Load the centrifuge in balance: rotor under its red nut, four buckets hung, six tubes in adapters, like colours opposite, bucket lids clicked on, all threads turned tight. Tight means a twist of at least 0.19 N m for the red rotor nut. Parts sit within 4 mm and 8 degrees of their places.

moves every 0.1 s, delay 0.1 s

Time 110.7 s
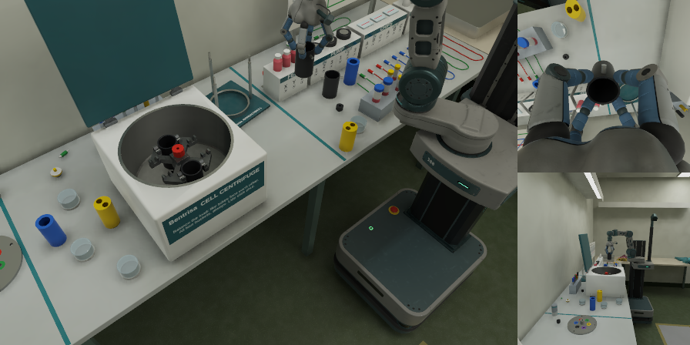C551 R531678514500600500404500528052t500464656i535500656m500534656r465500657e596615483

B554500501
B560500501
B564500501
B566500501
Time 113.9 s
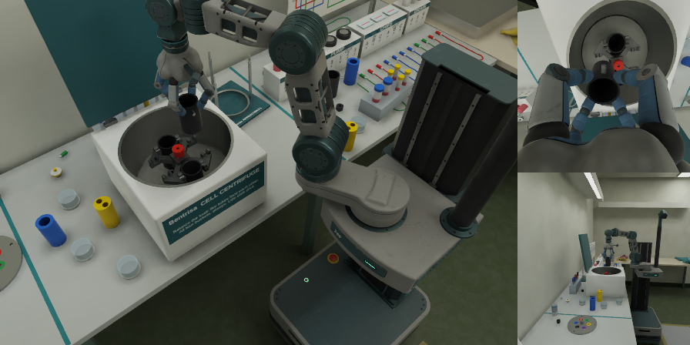C551 R450676450500600500403500524052t500463656i535500656m500534656r465500657e516616423

R468511480500495500500i472498488r528498488
R472510482500496500500i472498488r528498488
R474511484500496501500i472498487r528498487
R475514484500496501500i472498487r528498487
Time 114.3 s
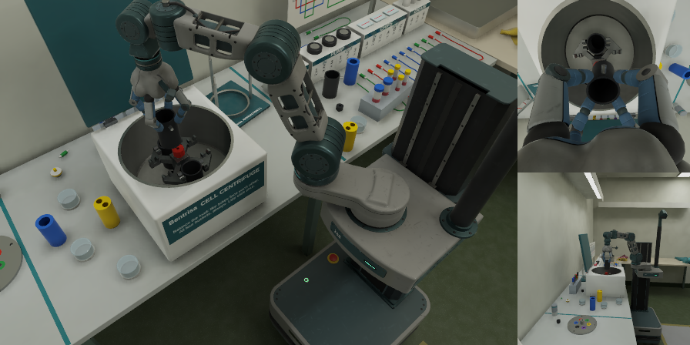C551 R435681440501600500401501516052t500463656i535500656m500534656r465500657e502621421

R481520489500497501500i472498487r528498487
R488525493i472498488r528498488
R496526497500499500500i472498488r528498488
R500524499i472498487r528498487
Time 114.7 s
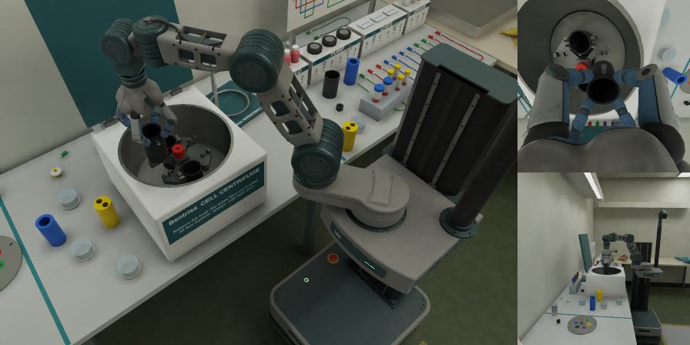C551 R428689436501600500401501513052t500463656i535500656m500534656r465500657e498624420

R500516500i472498487r528498487
Ri472498487r528498487
Ri472498487r528498487
Rt500516494i472498487r528498487
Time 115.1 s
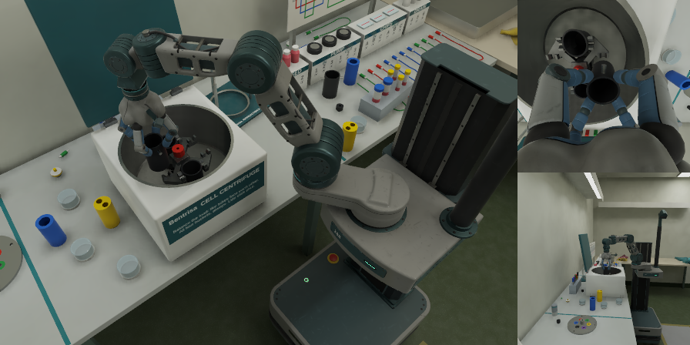C551 R428696436501600500401501512052t500463656i535500656m500534656r465500657e497624420

Ri472498487r528498487
Ri472498487r528498487
Ri472498487r528498487
Ri472498487r528498487
Ri472498487r528498487
Ri472498487r528498487
Ri472498487r528498487
R500501499500498500500i472498487r528498487
R500503499500495500500i472498487r528498487
R500504499i472498487r528498487
R500504500i472498487r528498487
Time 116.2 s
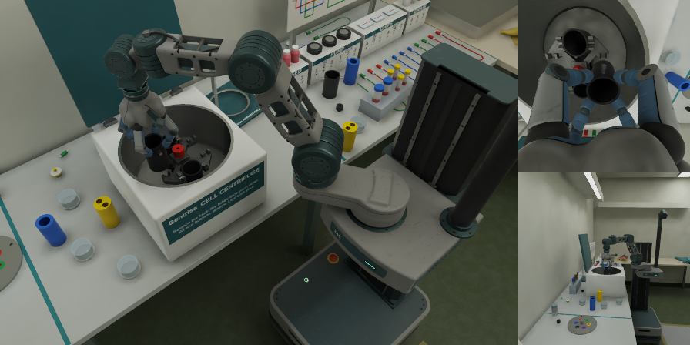C551 R427696436501600500400501509052t500463656i535500656m500534656r465500657e497624420

R500503500i472498487r528498487
R500503500i472498487r528498487
R500503500i472497487r528497487
R501503500i472497487r528497487
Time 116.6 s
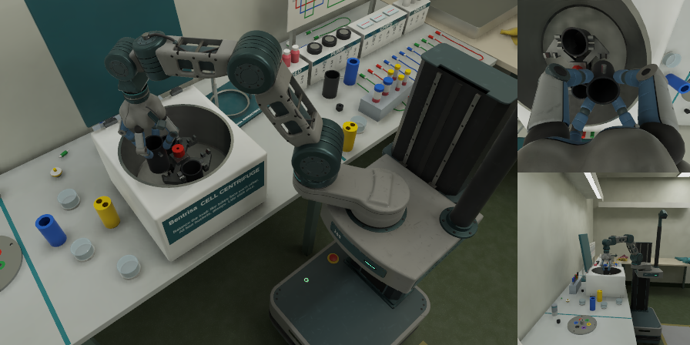C551 R427698436501600500400501508052t500463656i535500656m500534656r465500657e497624420

R501502500i472497487r528497487
Ri472497487r528497487
Ri472497487r528497487
Ri472497487r528497487
Ri472497487r528497487
R499501499i472497487r528497487
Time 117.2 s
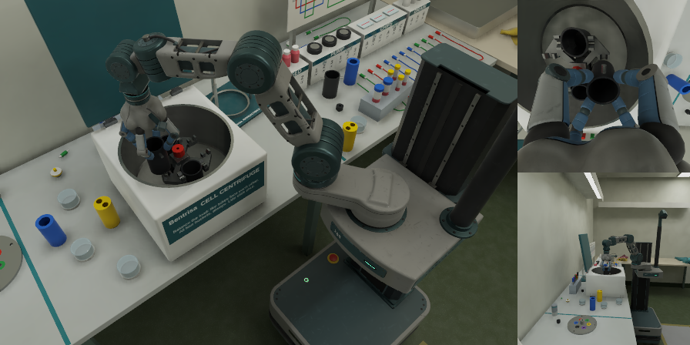C551 R428699436501600500400501508052t500463656i535500656m500534656r465500657e497624420

R499505499i472497487r528497487
R500512499500499500500i472497487r528497487
R501518500i472497487r528497487
R500523500i472497487r528497487
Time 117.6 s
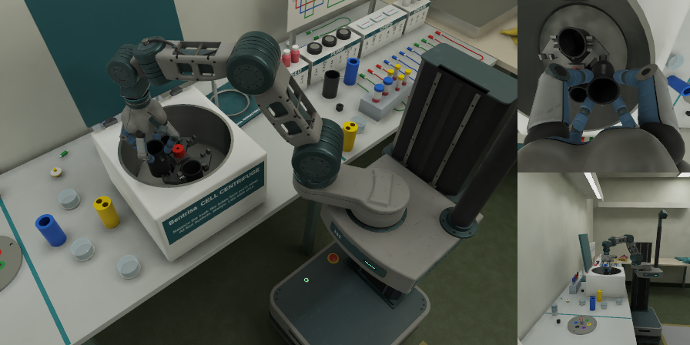C551 R427703435501600500400501507052t500463656i535500656m500534656r465500657e496625420

R500525500i472497487r528497487
R500525500i472497487r528497487
R501524500i472497487r528497487
R501522500i472497487r528497487
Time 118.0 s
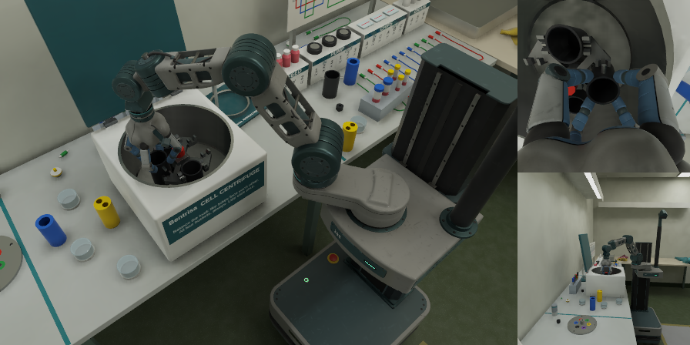C551 R427714435501600500400501507052t500463656i535500656m500534656r465500657e494626420

R500518500t500513496i477498491m500478491r523498491
R500510500t500505498i491499497m500491497r509499497
R500503500t500499500i501500500m500501500r499500500
Rt500497500i503500500m500503500r497500500
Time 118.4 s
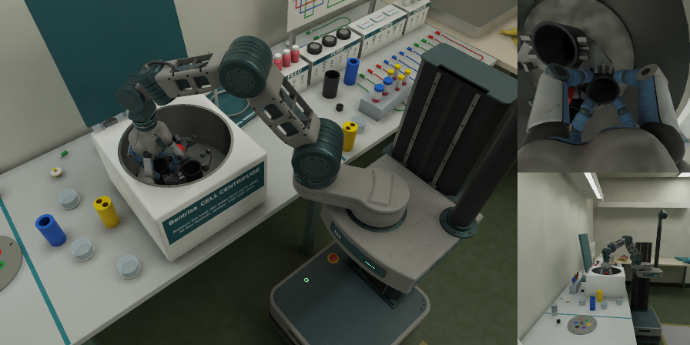C551 R427720436501600500400501507054t500462656i536500657m500535656r464500657e492628421

R500500500500501500500t500496500i504500500m500504500r496500500
hold
Rt500499500i503500500m500504500r497500500
Rt500499500i503500500m500504500r497500500
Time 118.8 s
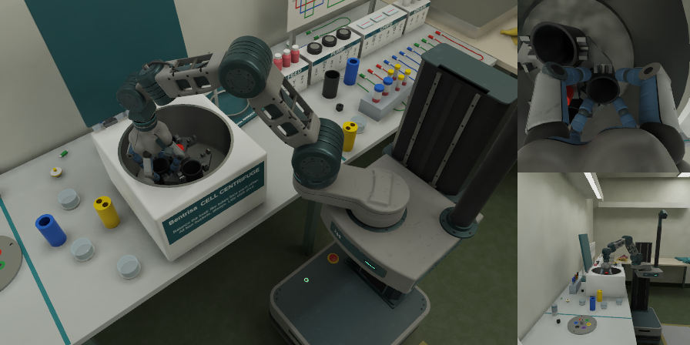C551 R427720436500600500400501508061t500459656i540500657m500539657r460500657e492628421

Rt500499501i503500501m500504501
Rt500498501
R500492500r499500501
R500479500i501500500
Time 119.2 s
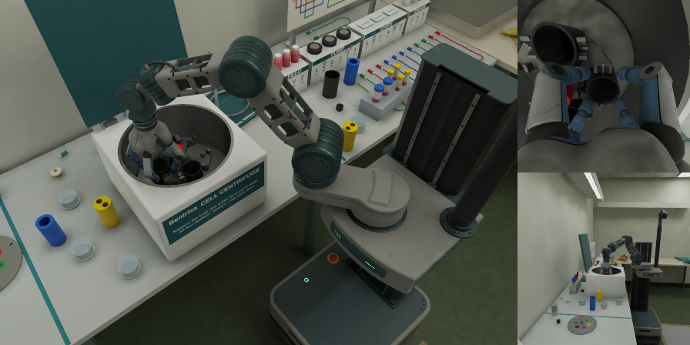C551 R427719436501600500400501508067t500457657i543500658m500543657r457500657e493628421

R503468502t500491500i509500500m500509500r491500500
R507463506500501500500r491500500
R516466515500502500500e520488507
R527474525500504500500e527486512
